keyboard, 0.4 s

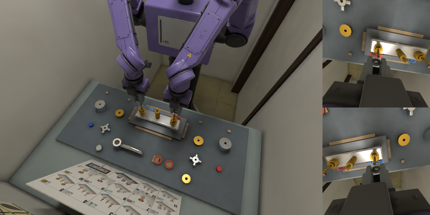R -107 575 427, 0 100 0, -93 0 36, 20. L 52 575 365, 1 100 0, -93 1 36, 20. Base. Camera 744, -1 83 55, 100 2 0

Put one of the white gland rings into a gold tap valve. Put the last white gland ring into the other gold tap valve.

R> s1 x5 L> a1 w1 x5
